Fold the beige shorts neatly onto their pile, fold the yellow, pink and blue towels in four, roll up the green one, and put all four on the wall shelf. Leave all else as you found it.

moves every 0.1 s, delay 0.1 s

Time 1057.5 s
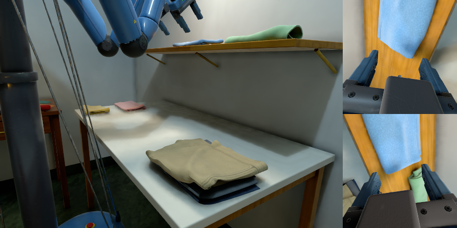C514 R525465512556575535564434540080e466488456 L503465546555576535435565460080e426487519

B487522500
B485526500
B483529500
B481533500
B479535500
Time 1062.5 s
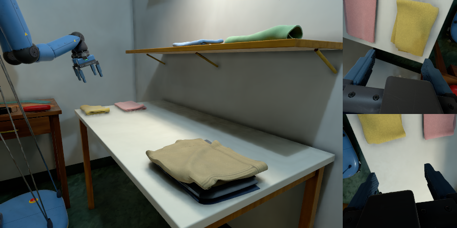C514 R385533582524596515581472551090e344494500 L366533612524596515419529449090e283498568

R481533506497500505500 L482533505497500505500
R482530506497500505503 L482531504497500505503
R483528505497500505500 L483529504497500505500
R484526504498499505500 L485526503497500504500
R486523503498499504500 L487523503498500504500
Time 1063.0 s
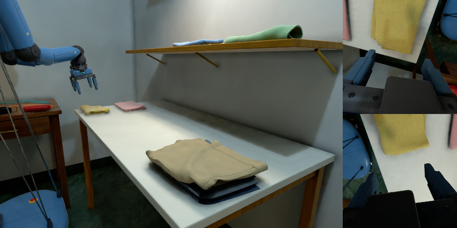C514 R375552585515598509583483552093e344493503 L356552614514599509417517447090e280498567

R487521502498500504500 L488520502498500504500
R488518502498500504500 L489517502498500503500
R491515502498500503500 L490515502498500503500
R495508502 L494509501
R498502500
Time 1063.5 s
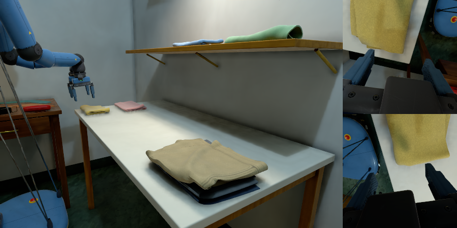C514 R368563587508600505584491553093e344492508 L350563616508600504416509447093e280498567

hold
hold
hold
hold
R500507501500500501500 L501507499
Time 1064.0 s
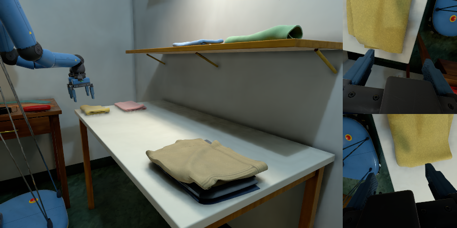C514 R368563587508600505584491553093e344492508 L349563616507600504416509447093e280498567

R500515501 L502515499500499501500
R500520502499500501500 L504520499
R500522502499500501500 L504522499499500501500
R501522502499500502500 L503522499499500502500
R501521501 L503521500499500502500
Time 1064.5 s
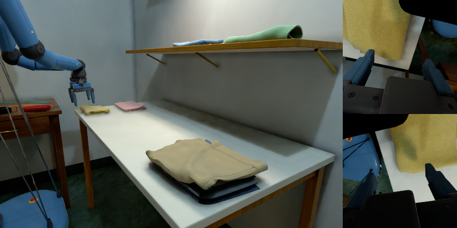C514 R368572588506600503584493553093e345490512 L350572615506600504416507446093e282498569

R501519501500500502500 L502519501499500502500
R501516501499500502500 L501516501499500501500
R501513500499500502500 L500513500499500501500
R501510500 L500510500499500501500
R500505500500500501500 L500505500
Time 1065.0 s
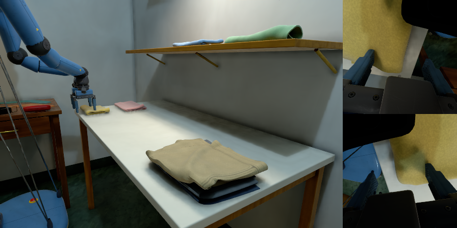C514 R368582588502600502584497554093e348486519 L351582616502600502416503446093e287498572

R500501500
hold
L500500500
hold
hold
L501501500
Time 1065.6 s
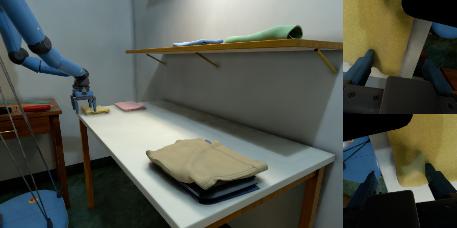C514 R368583588501600502584498554093e349485520 L352583616502600501416503446093e288498573

hold
hold
L500501500
hold
hold
hold
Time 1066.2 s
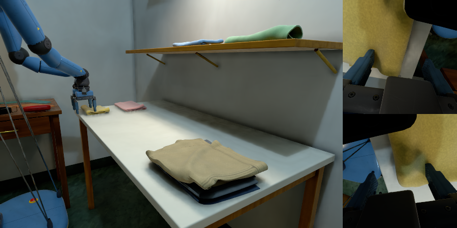C514 R368583588501600502584498554093e349485520 L352583616502600501416503446093e288498573

R500501500 L500501500
hold
R500501500 L500502500
hold
L500502500
hold
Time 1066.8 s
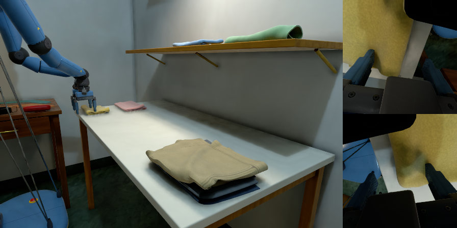C514 R368583588501600502584498554093e349485521 L352584616502600502416503446093e288498573

R500501500
R500501496 L501501496
R501501489 L501501489
R501501483 L500501484
R500501482 L499502481
R500501481 L500501481
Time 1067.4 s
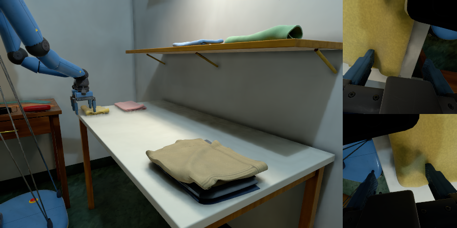C514 R369583585501600502584498554093e348488515 L352584612503600502416503446093e287498571

R501502481 L500501481
R501502481 L500502481
R501502482 L500502482
R501502482 L500502482
R500502482 L499502481
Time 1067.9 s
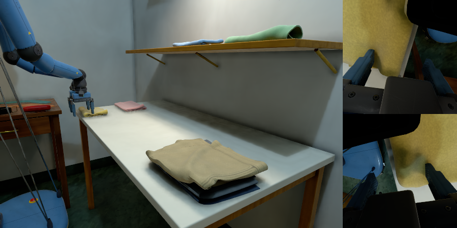C514 R369584575501600502584498554093e345493504 L353584603503600502416503446093e283498568

R500502481 L499501481
R501502481 L500501481
R501502481 L500502482
R500502481 L500502482
R500502481 L500502482
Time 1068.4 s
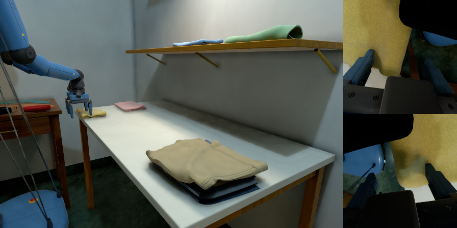C514 R369584566502600502584497554093e343496495 L353584593503600502416503446093e280498567

R501502481 L500502481
R501502481 L499502481
R500502481 L499502481
R500503480 L500502482
R500502481 L500502482
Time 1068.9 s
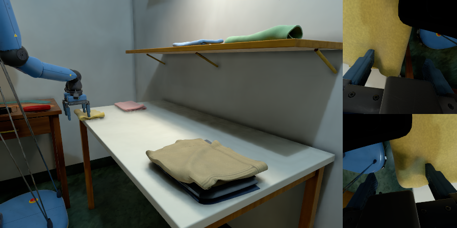C514 R370584558502600502584497554093e340498486 L353584585503600502416504446093e278498566

R501502481 L500502481
R501503480 L500502481
R500502485 L499502486
L499502493
R500502496
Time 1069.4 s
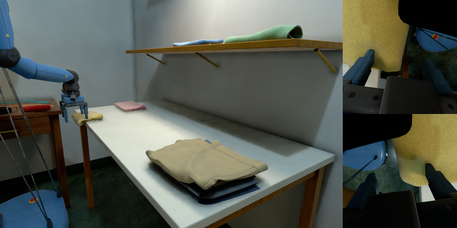C514 R370584548502600503584497554093e337498478 L353584575503600502416504446093e277498566

R500502498
L500501499
hold
hold
hold
hold
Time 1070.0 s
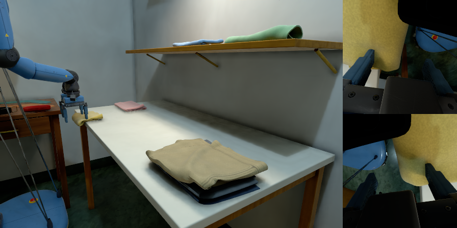C514 R370584547502600502584497554093e337498478 L353584574503600502416503446093e277498566

R499505498502501496500 L499504499502501496500
R499507499505501490500 L500507499506501491500
R500507499506500488500 L499507499507500489500
R500508498507500488500 L499507500507500489500
R501508499507501489500 L500507501507500489500
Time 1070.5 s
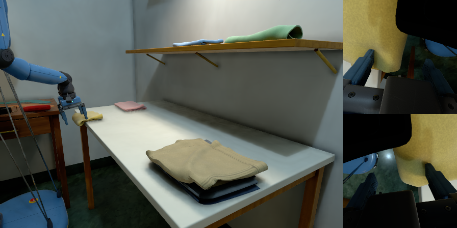C514 R370586547517598510583481553093e335498473 L353586574516598510417520447093e271498565

R501507500507501489500 L501507501507500489500
R502506500507500488500 L501506501507501489500
R502506501507500488500 L501506501507501489500
R502506501507500489500 L502506502507500489500
R503505501506500490497 L502505502507500490497
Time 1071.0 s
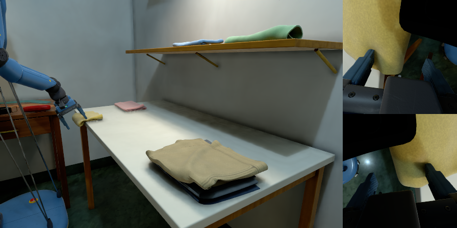C514 R371589548538590523576455548093e334498466 L354589575537590523424544452093e263497567

R503505501506500490500 L502505502507500490500
R504505502507500490500 L503505502506500490496
R504505502507500490500 L503505502506500490500
R503505502506500490496 L503505502506500490496
R503504502506500490500 L503504502506500490500
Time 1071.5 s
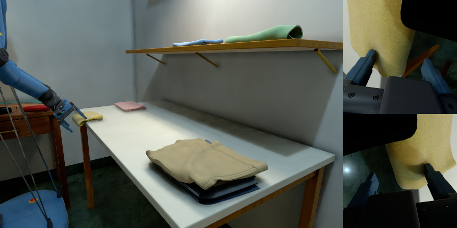C514 R372591549555577533565436541087e335498465 L356591576554577534435564459086e262497569

R504502502506500491496 L503502502506500491496
R503501502505500494500 L503501502504500493500
R503500502503500496496 L503500502502500496496
R503499502 L504499502501500498500
R503498502500500499496 L504498502501500499496
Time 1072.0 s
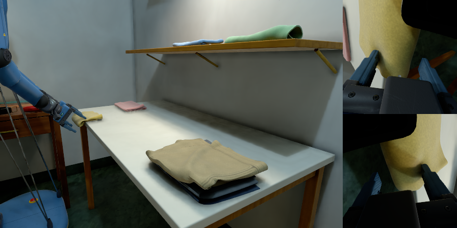C514 R374591550564565540555424535079e335498468 L357591577564566540444575465079e264497570

R504496503 L504496503
R504496503501500499496 L504496503501500500496
R504496502 L504496503501500499500
R504495502500500499496 L504495502501500499496
R504494503500500499500 L504494502501500499500
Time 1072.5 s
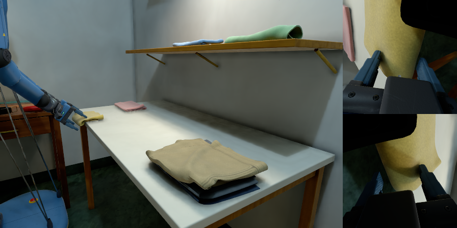C514 R376589551566564540554423534067e335498468 L359589578565564541446577466067e264497569

R503495503501500499496 L503495502500500499496
R503496502 L503496502500500499500
R503496501500500500496 L503496502500500499496
R502496501 L503495501
R502496501500500500496 L502496501500500500496
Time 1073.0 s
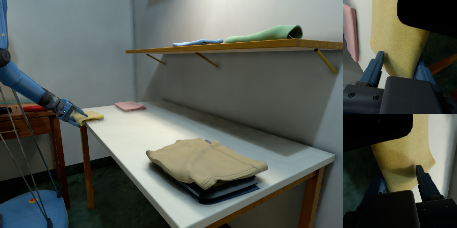C514 R378587552566563541553422534059e335498467 L361587579566563541447578466059e263497569

R502496501 L502496502
R502496501500500499496 L502496502500500500496
R502496502 L502496501
R502497502500500500496 L502497501500500500496
R501498501
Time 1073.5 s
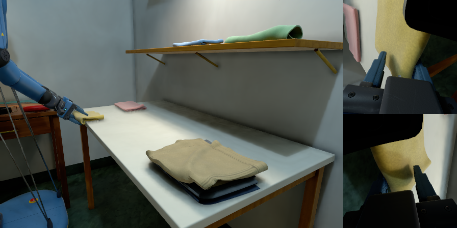C514 R379585552567562541552422534051e335498466 L362585580566563541447578466051e263497569

R500499500500500500496 L500499500500500500496
hold
R500500500501500500496 L500500500500500500496
hold
R500500500500500500496 L500500500500500500496
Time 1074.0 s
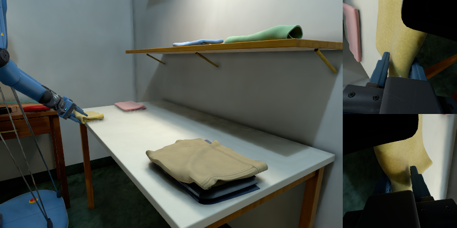C514 R379584553566562541553422534039e335498466 L362584580566563541447578467039e262497569

hold
R500500500500500500496 L500500500500500500496
hold
R500500500500500500496 L500500500500500500496
hold
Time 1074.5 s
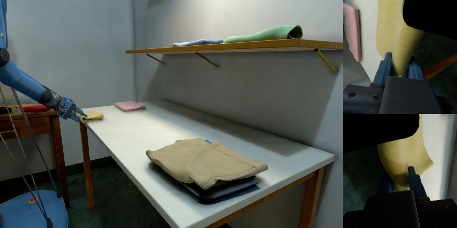C514 R379584553566563541553422534028e335498466 L362584580566563541447578466028e262497569

R501499500500500500496 L500500500500500500496
hold
R500500500500500500496 L500500500500500500496
hold
R501500500500500500496 L500500500501500500496
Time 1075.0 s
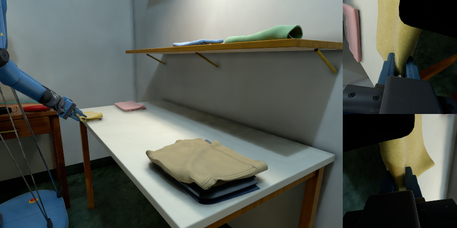C514 R379584553566563541553422534022e335498466 L362584580566563541447578466021e262497569

hold
R501500501500500500496 L501500501500500500496
hold
R501501500500500499496
hold
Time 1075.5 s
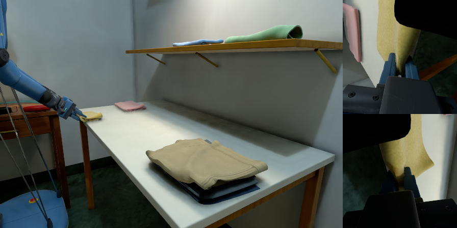C514 R379584553566563541553422534017e335498466 L362584580566563541447578467018e262497569

R501500500500501500496 L501500501500499500496
hold
R501501500
hold
hold
R501496501 L501495501
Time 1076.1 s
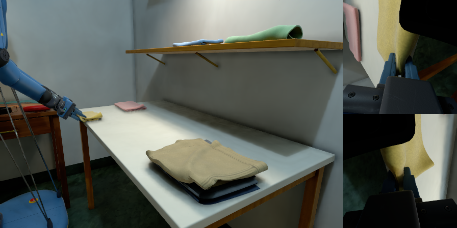C514 R379584553567562541553422533017e335498466 L362584580566563541447578466018e263497569

R501491501500499500500 L501490501
R502488501500499500506 L502487501501500500506
R502486502 L502486501501500499506
R502484502501500499500 L502484501
R503482502 L502483501
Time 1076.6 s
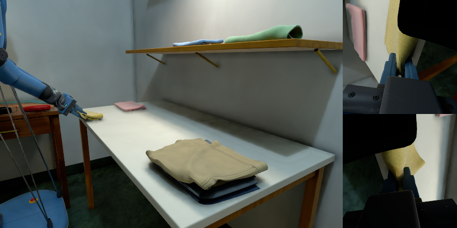C514 R379578553566562541552422534016e334498463 L363578580566562542447578467017e260497570

R504481503 L504481502501500499506
R506480504 L506480503
R509479505501500499500 L508479505
R511478507 L510478507501500499500
R513477510501500498500 L513477509
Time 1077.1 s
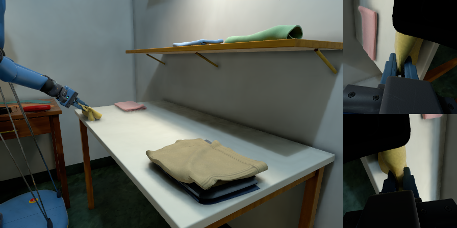C514 R383568555567561542552421533016e333497459 L366567582567561542448579468016e256496570

R516476511 L516477510501500499500
R517476512501500499500 L518476511501500498500
R518476512501500498500 L518475512
R518475511501500498500 L518475512501500499500
R517475511501500498500 L518476511501500498500
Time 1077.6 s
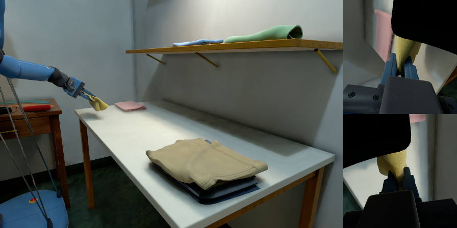C514 R392555561568559543550419532016e332497461 L375554588568559543450581469016e258496567

R517476511501500498500 L517476510501499498500
R517476511502500498506 L516476510502499498500
R516477510502500498500 L516477511502500498500
R515479510501500497500 L516478511501500498500
R515480510501500497500 L515479509501500498500
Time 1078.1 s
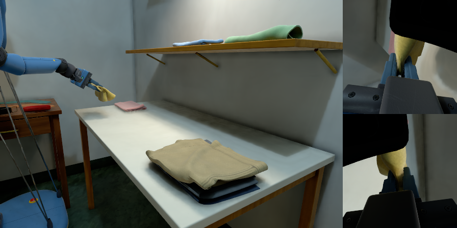C514 R401542567570556545547417530016e332498466 L384542594570556545453583471016e263497565

R514481509501500498500 L514481509501500498500
R513482508 L513483508501500498500
R511485507501500499500 L511486507
R506492504 L506491504501500499500
R502497501501500499500
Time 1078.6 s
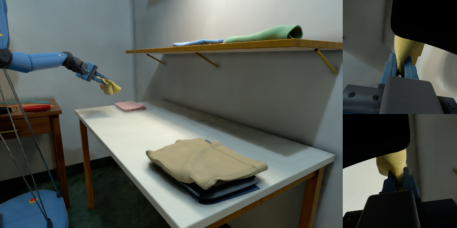C514 R408533572571554545545416529015e334498471 L391533598572553545455585472016e269498565

R499499500
hold
hold
hold
hold
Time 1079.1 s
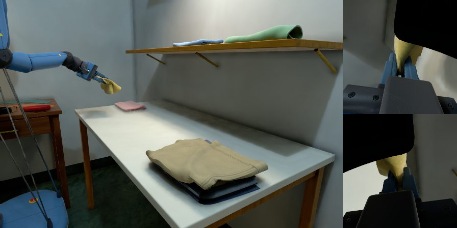C514 R408533572571553546545415529015e334498472 L391532598572553545455585472016e269498565

hold
hold
hold
hold
hold
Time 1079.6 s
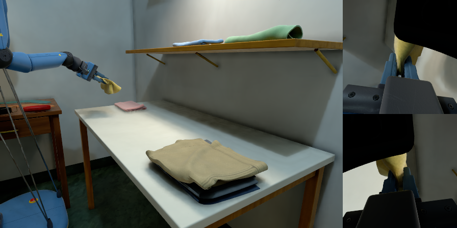C514 R408533572571553546545415529015e334498472 L391533598572553545455585472016e269498565

hold
hold
hold
R506496504502500496500 L506496503502500497500
R512492508505500493500 L512492508504500493500
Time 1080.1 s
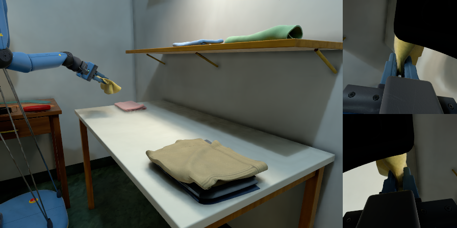C514 R408533572572552546544415528015e334498472 L392532598572552546456585472016e269498565

R517489510507500490500 L516490511506500490500
R519487511507501488500 L518488513508500488500
R520486512508501487500 L520486513509500487506
R521485512509500486500 L520486513508500487500
R520485512509500487506 L519486513508500487500
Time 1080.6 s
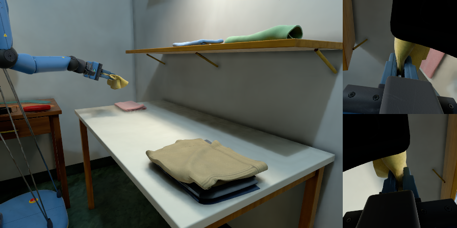C514 R418526578581530550526405516015e336498476 L401526604581530551474595484015e274498565

R518486512508500488500 L518487512508500488500
R515488510507500489500 L516488510507500489500
R512490508506500491500 L512490508505500491500
R507494504 L507494504503500495500
R502498500501500498500
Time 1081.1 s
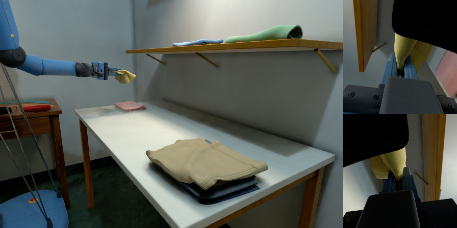C514 R427520584584508553507400504015e340498483 L410521610584508553493600495015e283498566

hold
hold
L499499500
hold
R500499501
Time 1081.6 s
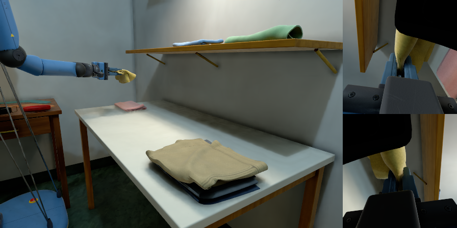C514 R427520583584507553506400504015e340498484 L410520610584508553493600496015e283498567

hold
hold
hold
hold
hold
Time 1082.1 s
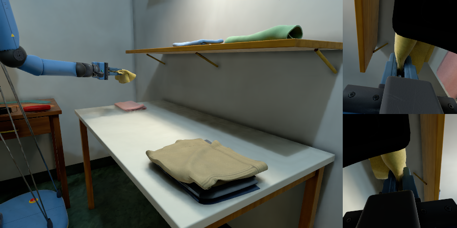C514 R427520584584507553506400504015e340498484 L410520610584508553493600496015e283498567

L499498499
hold
hold
hold
L500499500500500499510
